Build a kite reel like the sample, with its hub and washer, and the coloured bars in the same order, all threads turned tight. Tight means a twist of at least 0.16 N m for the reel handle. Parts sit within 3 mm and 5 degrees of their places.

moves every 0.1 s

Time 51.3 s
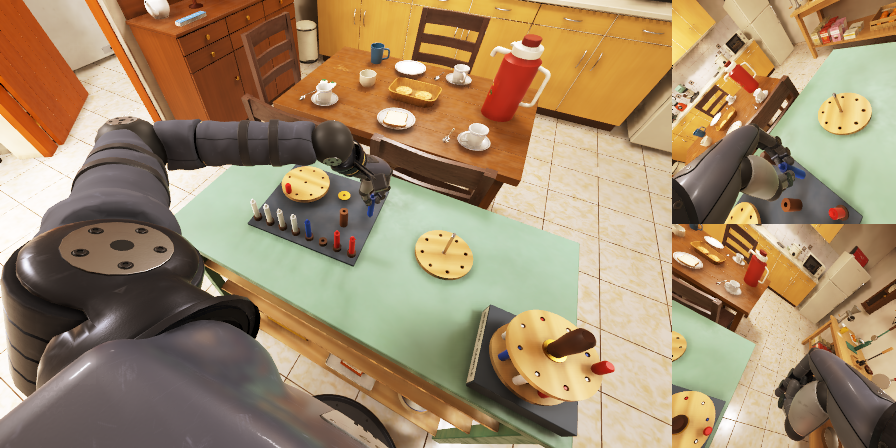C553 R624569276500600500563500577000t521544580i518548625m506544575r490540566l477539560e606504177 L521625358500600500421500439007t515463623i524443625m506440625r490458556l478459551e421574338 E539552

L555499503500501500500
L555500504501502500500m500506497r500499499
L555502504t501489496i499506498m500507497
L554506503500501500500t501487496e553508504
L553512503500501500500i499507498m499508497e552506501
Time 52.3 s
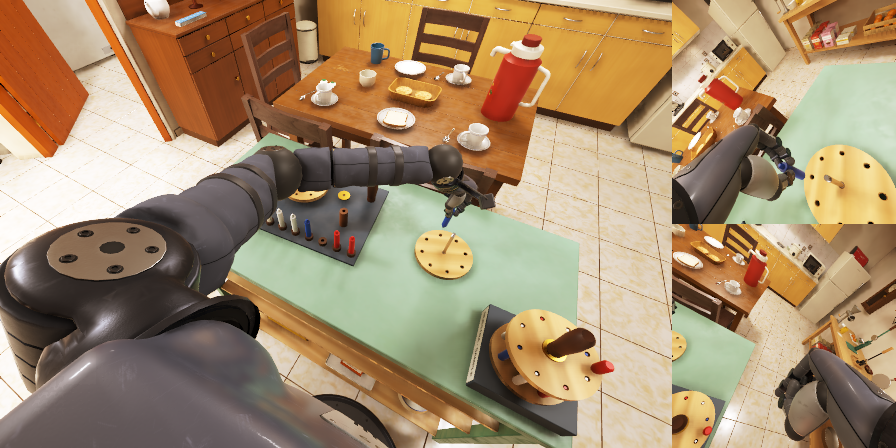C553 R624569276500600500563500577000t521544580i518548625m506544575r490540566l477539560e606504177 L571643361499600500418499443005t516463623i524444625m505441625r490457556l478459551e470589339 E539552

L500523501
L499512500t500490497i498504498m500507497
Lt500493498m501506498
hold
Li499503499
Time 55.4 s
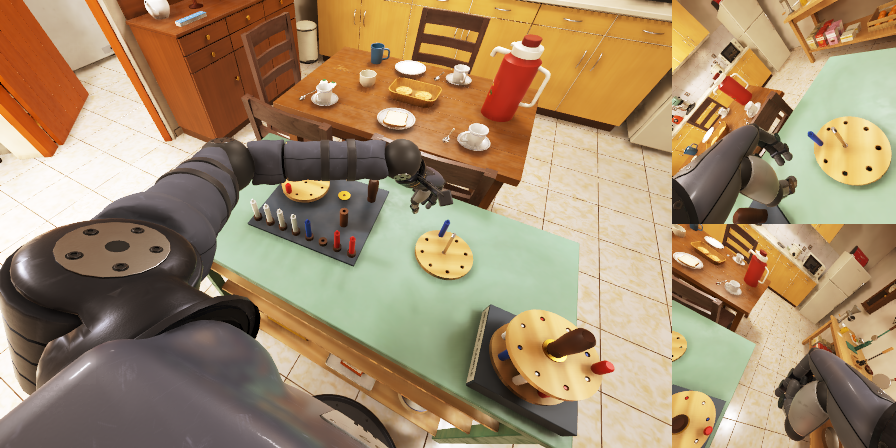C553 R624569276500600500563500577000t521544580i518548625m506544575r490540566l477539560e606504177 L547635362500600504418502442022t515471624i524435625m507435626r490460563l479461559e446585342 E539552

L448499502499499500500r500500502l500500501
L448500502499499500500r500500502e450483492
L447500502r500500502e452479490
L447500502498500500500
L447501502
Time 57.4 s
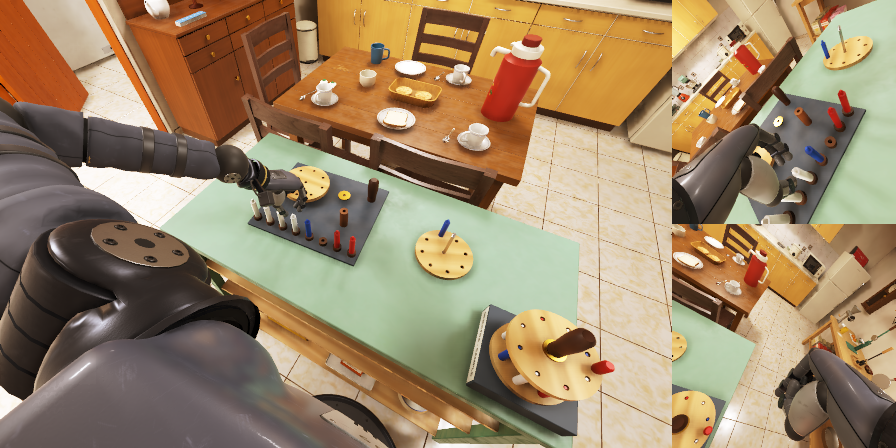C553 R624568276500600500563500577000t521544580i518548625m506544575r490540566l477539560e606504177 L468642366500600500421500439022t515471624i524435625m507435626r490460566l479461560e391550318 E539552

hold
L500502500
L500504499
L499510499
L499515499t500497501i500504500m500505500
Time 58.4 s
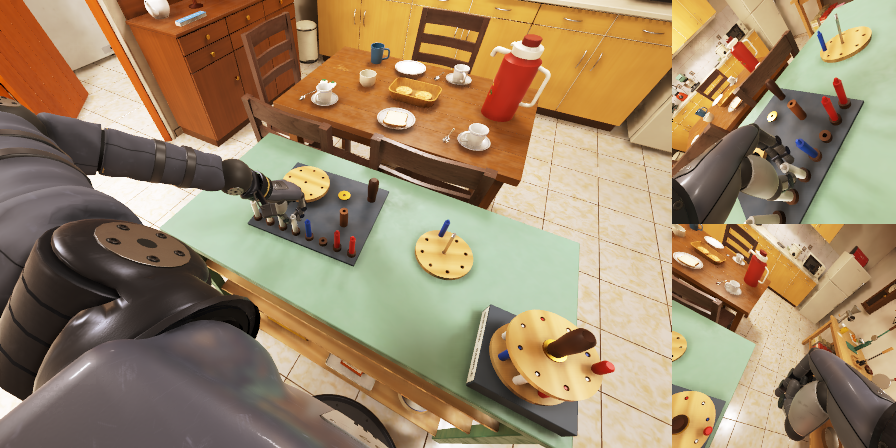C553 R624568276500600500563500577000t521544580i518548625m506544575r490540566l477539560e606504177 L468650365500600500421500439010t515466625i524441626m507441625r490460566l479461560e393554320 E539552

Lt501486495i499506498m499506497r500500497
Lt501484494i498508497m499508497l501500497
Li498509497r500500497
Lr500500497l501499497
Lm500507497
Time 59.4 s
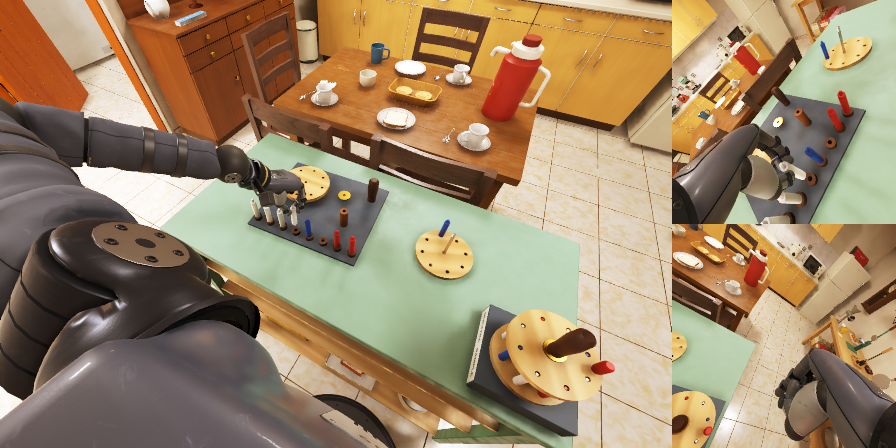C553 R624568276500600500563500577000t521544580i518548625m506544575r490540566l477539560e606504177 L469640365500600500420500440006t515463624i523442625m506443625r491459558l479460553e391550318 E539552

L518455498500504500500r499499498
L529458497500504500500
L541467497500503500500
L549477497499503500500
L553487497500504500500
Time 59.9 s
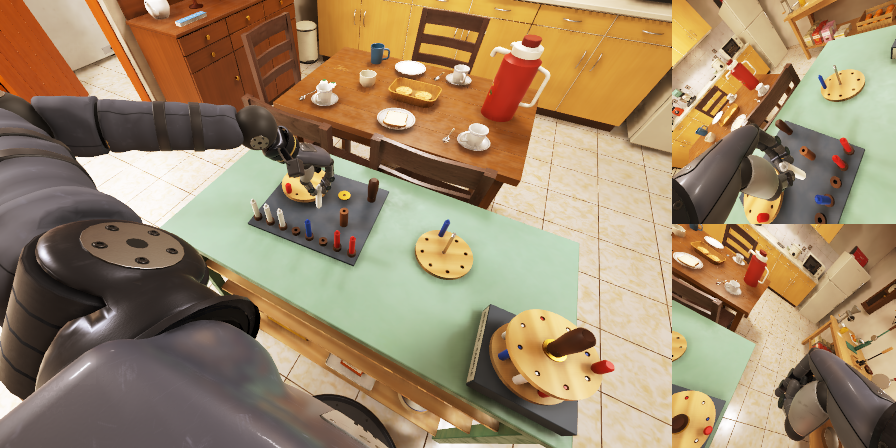C553 R624568276500600500563500577000t521544580i518548625m506544575r490540566l477539560e606504177 L489622364500600500416500446006t515463624i523442625m506443625r490458556l478459551e394554322 E539552

L554494497500503500500e532532529
L555498496500503500500
L555499496500503500500
L555500495500503500500
L555500496501503499500
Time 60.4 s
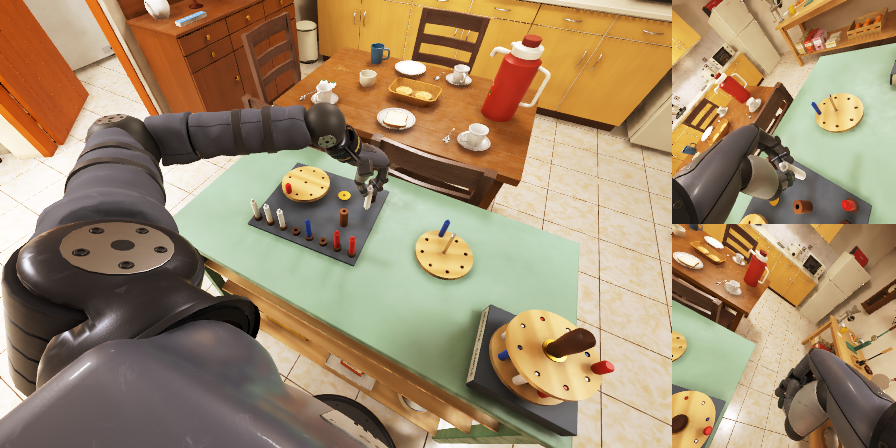C553 R624569276500600500563500577000t521544580i518548625m506544575r490540566l477539560e606504177 L519621361500600500413500451006t515463624i523442625m506443625r490458556l478459551e416571336 E539552

L555500496501502499500
L554500496500502500500
L554500496500503500500e552511512
L555500496500503500500e552507509
L555501496501503500500
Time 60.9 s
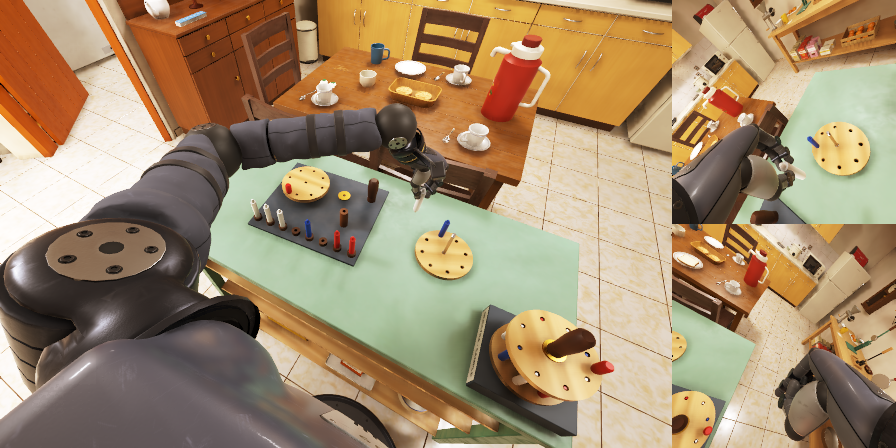C553 R624569276500600500563500577000t521544580i518548625m506544575r490540566l477539560e606504177 L549621359499600499411499455006t515463624i523442625m506443625r490458556l478459551e445579344 E539552

L554504495501503499500t499487495i499509496r500499499l500499499
L552509496500503499500
L550517496500504499500
L543529497501504499500
L534539498501503500500
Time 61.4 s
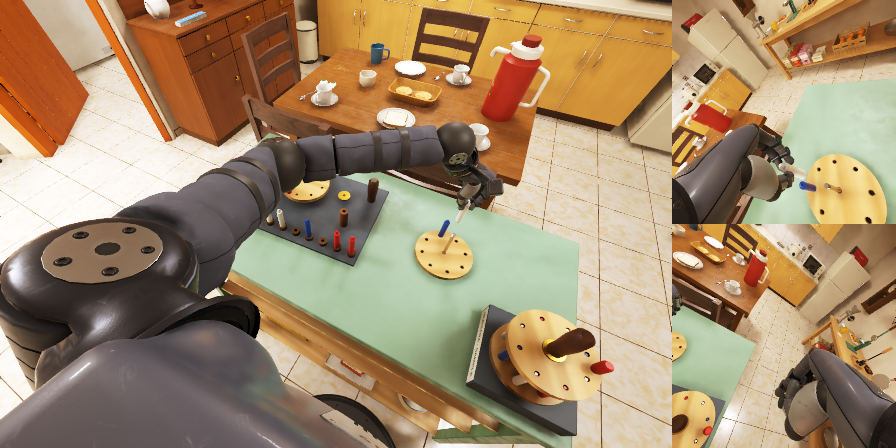C553 R624569276500600500563500577000t521544580i518548625m506544575r490540566l477539560e606504177 L576631356500600500408499462006t514464623i524443624m506443625r490457555l478458550e471584341 E539552

L522544499500503500500
L511544499500503499500e512515489
L503535500e505511493
L499523501t502486495i498507498
L499510501
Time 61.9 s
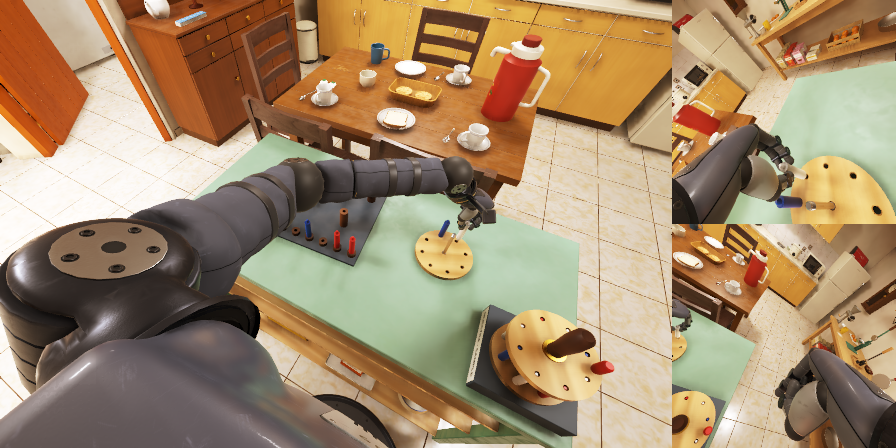C553 R624569276500600500563500577000t521544580i518548625m506544575r490540566l477539560e606504177 L581649356500600500406500465006t514464623i524443625m506443625r490457555l478458550e480591335 E539552

L499503500
hold
hold
hold
L499502500501500498500
L498503499502500496500
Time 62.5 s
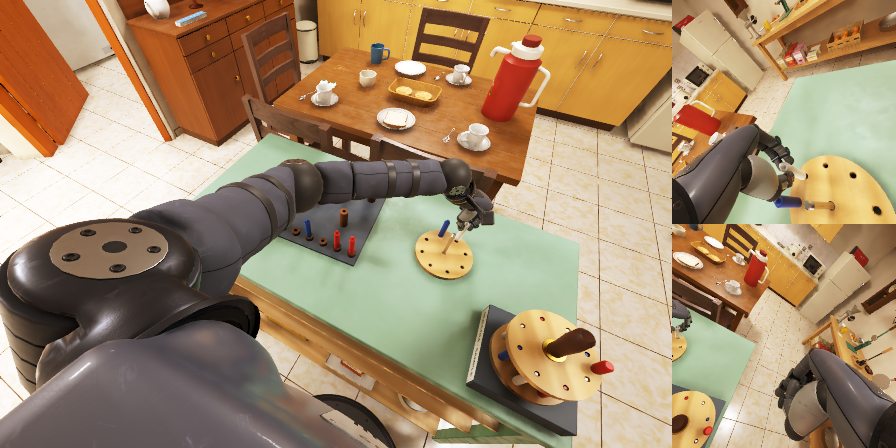C553 R624569276500600500563500577000t521544580i518548625m506544575r490540566l477539560e606504177 L581649356501600500406501465006t514464623i523443625m506443625r490457555l478458550e479592335 E539552

L499505499
L500506499
L500507499
L500506500
L500503500
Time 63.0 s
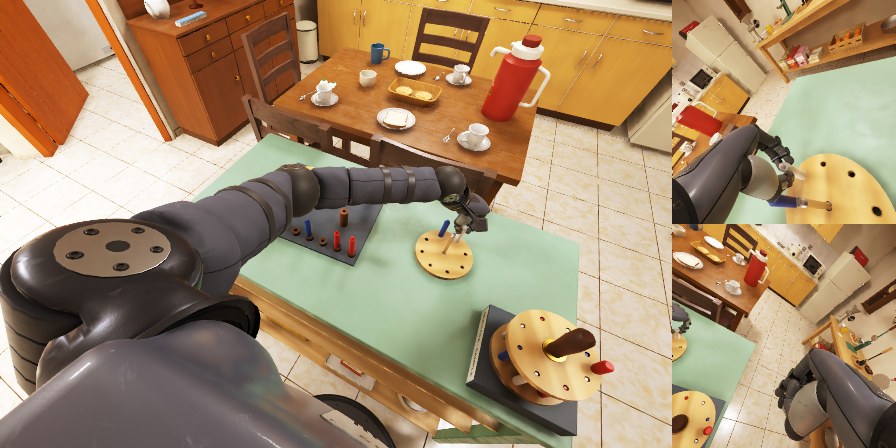C553 R624569276500600500563500577000t521544580i518548625m506544575r490540566l477539560e606504177 L580653356504600502407504465006t514464623i523443625m506443625r490457555l478458550e478594334 E539552

L500500499500500499500
hold
hold
Lt501489497i499506498m500505498
L500499500t500496499i500502499m500502499
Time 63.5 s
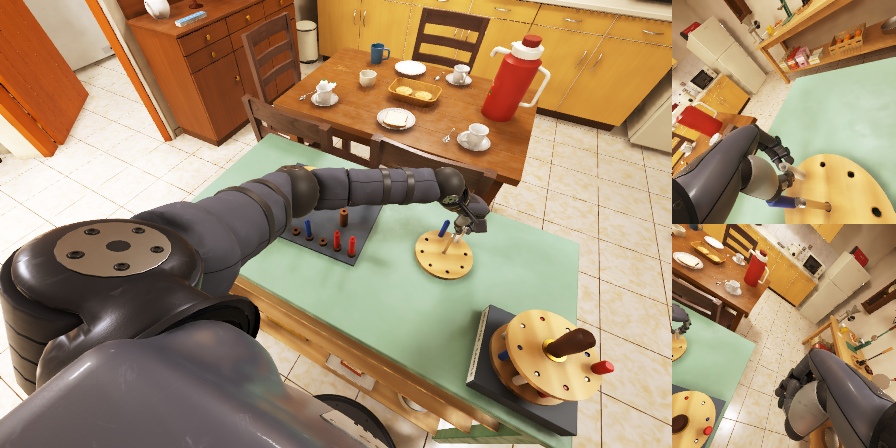C553 R624569276500600500563500577000t521544580i518548625m506544575r490540566l477539560e606504177 L580653356504600501407505465006t514464624i524443625m506443625r490457555l478458550e477594334 E539552

L500498500t500501500i500499500m500499500
L500496501t500502500i500498500m500498500
L500490500t500503500i500497500m500497500
L498483500t500504500i500496500m500496500
L488476501t501505500i500495500m500494500r500501502l500502504
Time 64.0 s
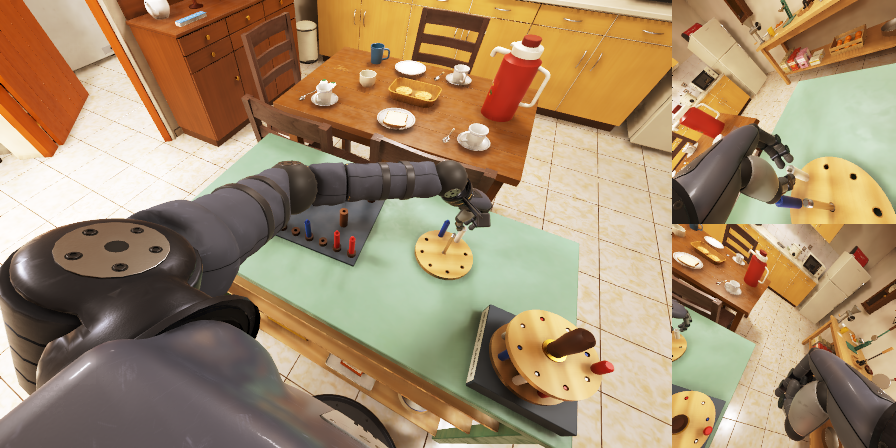C553 R624569276500600500563500577000t521544580i518548625m506544575r490540566l477539560e606504177 L580647356505600502407505465015t514468624i524438625m506439625r490457555l478458551e476592335 E539552

L476474503500498501500r500502506l500501503
L462479504500496501500r500501505l501502506
L451486505499496501500i500499500m501499500r500501507l501501502
L445493506499496501500l501502503e448492507
L445497506499496501500r500501505l501501503e449490504
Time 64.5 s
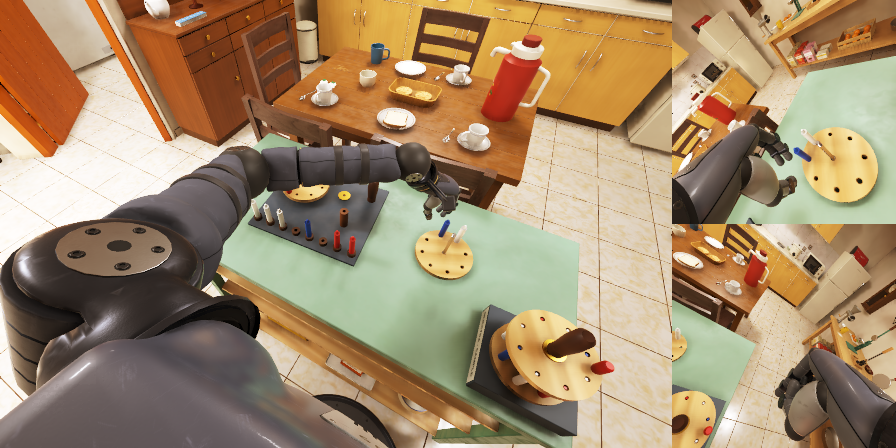C553 R624569276500600500563500577000t521544580i518548625m506544575r490540566l477539560e606504177 L556638359503600502409504458021t515471624i524435625m506435625r490460564l479461556e455588341 E539552

L446499506499496500500r500500502
L446499506499496500500
L445499506500497501500r500500501l500500501
L445499505500497501500
L446499506499496501500
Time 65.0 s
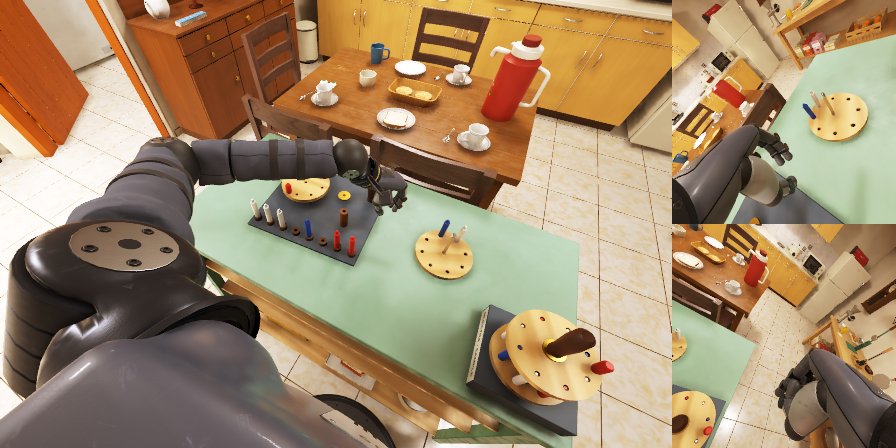C553 R624569276500600500563500577000t521544580i518548625m506544575r490540566l477539560e606504177 L526638362503600502412503452021t515471624i524435625m507435625r490460566l479461559e427582338 E539552

L446499506499496501500
L446499505499497501500
L446499506499497501500
L446499506500497501500
L446499506500496500500
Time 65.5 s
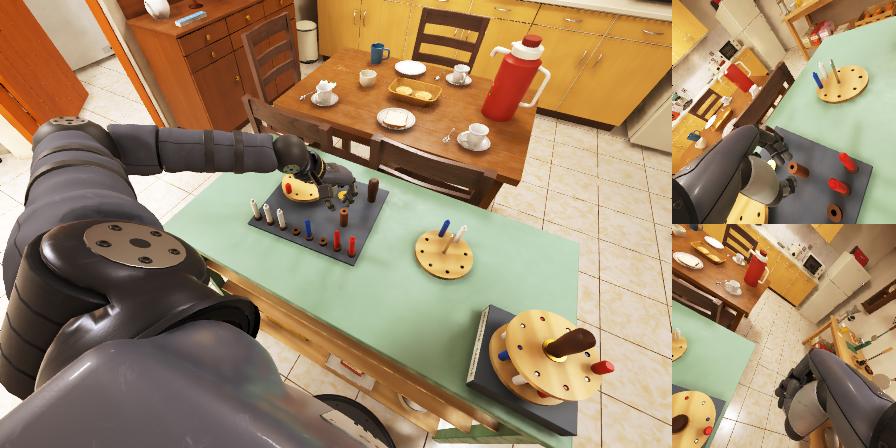C553 R624569276500600500563500577000t521544580i518548625m506544575r490540566l477539560e606504177 L496637366501600501416502446021t515471624i524435625m507435625r490460566l479461559e404567329 E539552

L446499506499496500500
L446499506499496501500
L446500506499496501500
L447502505499495501500
L452504505500496501500
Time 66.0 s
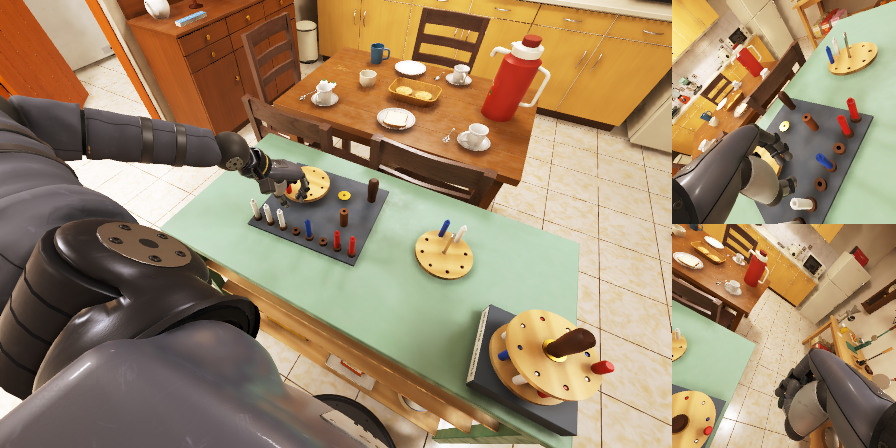C553 R624569276500600500563500577000t521544580i518548625m506544575r490540566l477539560e606504177 L467637369500600500421500439021t515471624i524435625m507435625r490460566l479461559e391549318 E539552

L460507504
L477511503
L492514501
L500510500
hold
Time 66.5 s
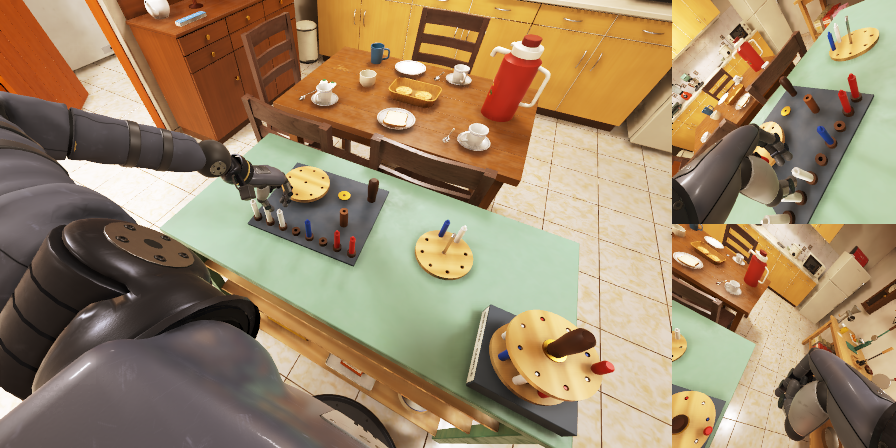C553 R624569276500600500563500577000t521544580i518548625m506544575r490540566l477539560e606504177 L458643370500600500421500439021t515471624i524435625m507435625r490460566l479461559e390546316 E539552

L500500500500499500500
hold
hold
hold
hold
L500501500
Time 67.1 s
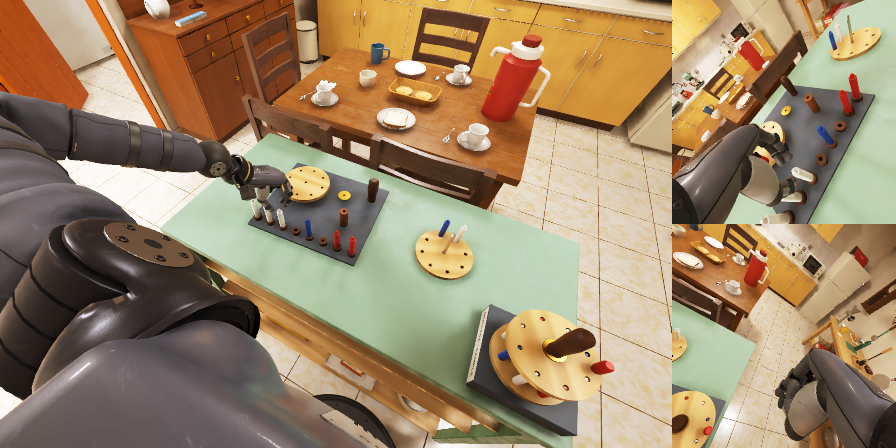C553 R624569276500600500563500577000t521544580i518548625m506544575r490540566l477539560e606504177 L458643370500600500421500438021t515471624i524435625m507435625r490460566l479461559e390546316 E539552

L500503499
L500510498
L500516499t500497500i500503500m500504500
L500517500i500504500m500505500
L499514501t500497500
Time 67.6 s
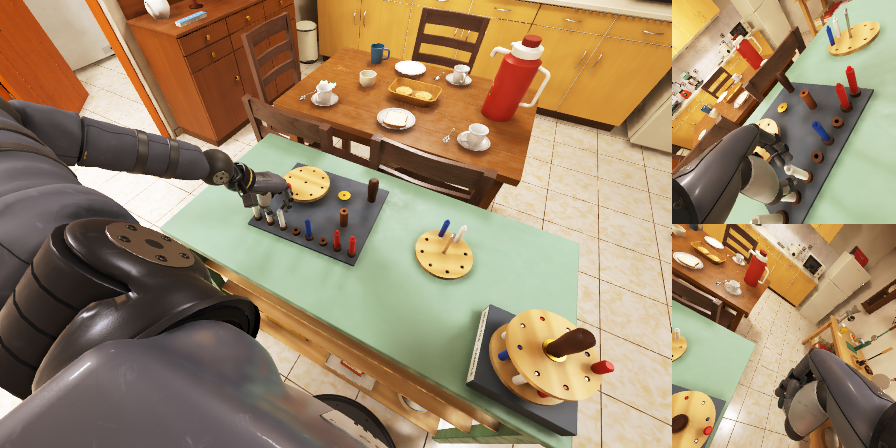C553 R624569276500600500563500577000t521544580i518548625m506544575r490540566l477539560e606504177 L458648370500600500421500438017t515469624i524437625m507438625r490460566l479461559e391549318 E539552

L500508500t500497500i500504500m500505500
Li500504500m500504500
Lt500497500i500504500
Lt500497500
Lt500497499i499501499m500502499r500500499
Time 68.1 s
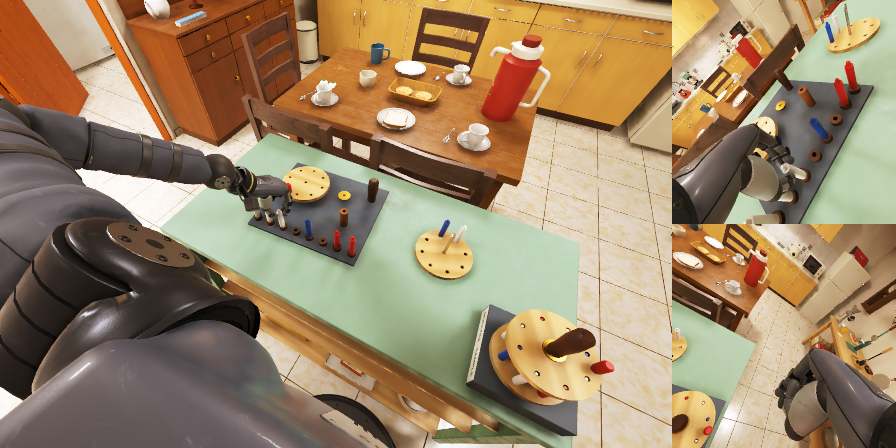C553 R624569276500600500563500577000t521544580i518548625m506544575r490540566l477539560e606504177 L458650370500600500421500438010t515467624i524442625m507442625r490460566l479461559e391550319 E539552

Lt501491497i499503498m499505498r500500497l500499498
Lt502485494i498507497m499508496l501500497
Lr500500497l501499497
L500498500i499508498r500500497l501499497
L500491500t500487496r500500497
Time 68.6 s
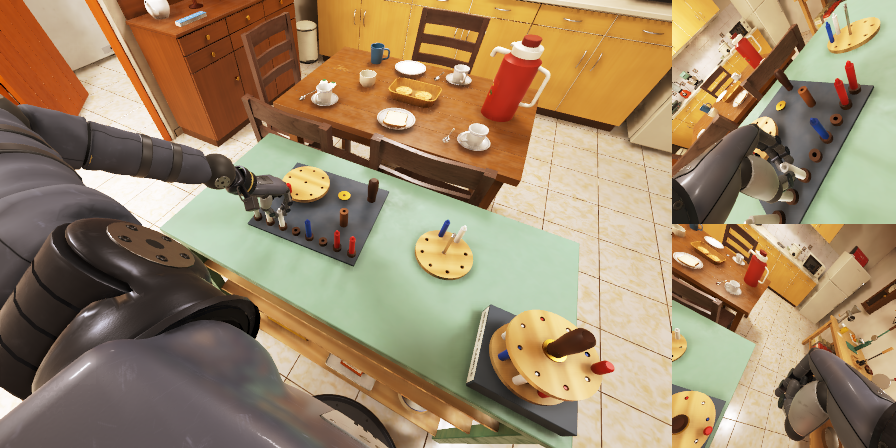C553 R624569276500600500563500577000t521544580i518548625m506544575r490540566l477539560e606504177 L458650370500600500421500438007t516464623i523442625m506444625r490460563l479460556e391550319 E539552

L503484499500499500500r500500497l500500498
L517480497500497500500r500500497l500500498
L534479496499495500500
L547484495499492500500r500499497l500499498
L553492495500490500500
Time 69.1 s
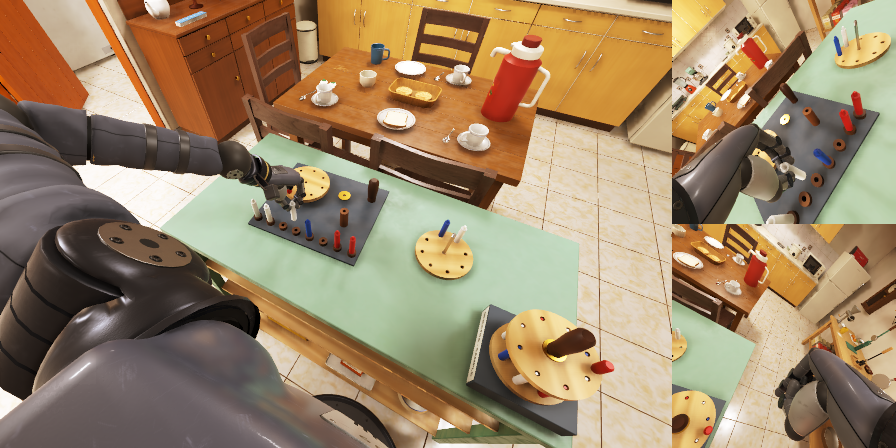C553 R624569276500600500563500577000t521544580i518548625m506544575r490540566l477539560e606504177 L471641368500600499426499432006t515464623i524443625m506444625r490460559l479460553e392552320 E539552

L555496496501490500500
L555498495501491500500e528534524
L555499494500492500500r499499499l500499499e534535524
L555499494500492500500e539536523
L554501493500492500500
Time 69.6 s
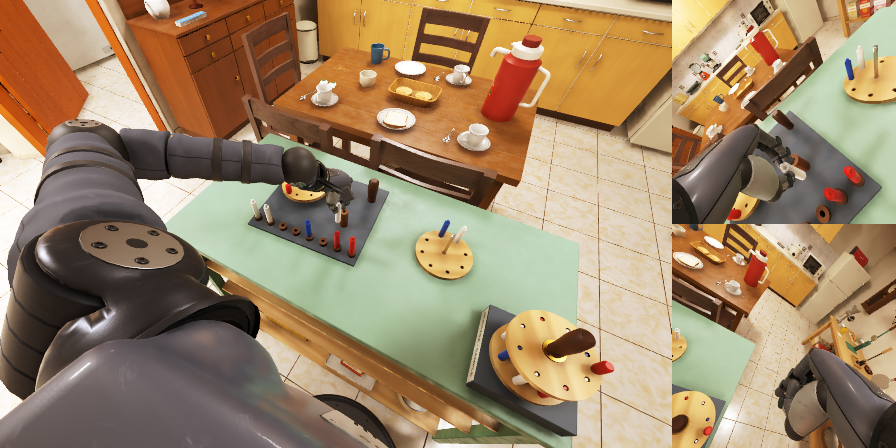C553 R624569276500600500563500577000t521544580i518548625m506544575r490540566l477539560e606504177 L501640365500600500439500421006t515464623i524443625m506444625r490459557l478458551e409571332 E539552

L555500494500492500500r500498499
L555500494500492500500
L555500494500493500500
L555500494500493500500
L554501494501492500500e559517506
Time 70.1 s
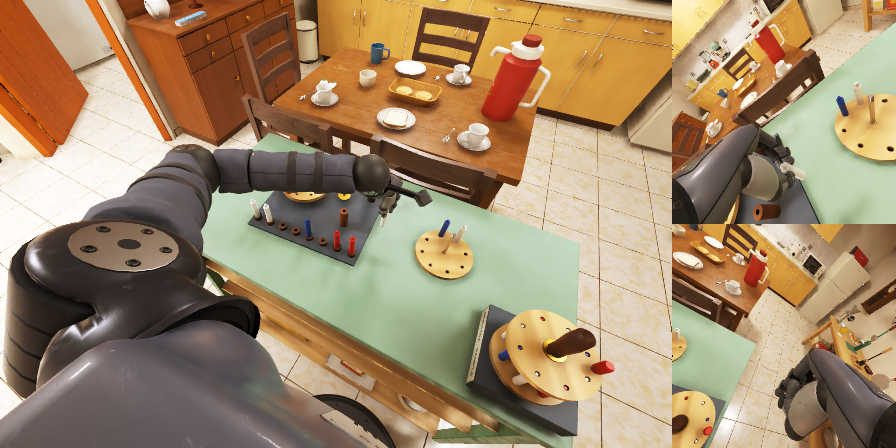C553 R624568276500600500563500577000t521544580i518548625m506544575r490540566l477539560e606504177 L531640362500600499451499413006t515464623i524443625m506444625r490457556l478458551e438587339 E539552

L554502494501490500500e561513502
L553505494500490500500
L549511494500492500500
L541516495501494500500
L524517497501496500500
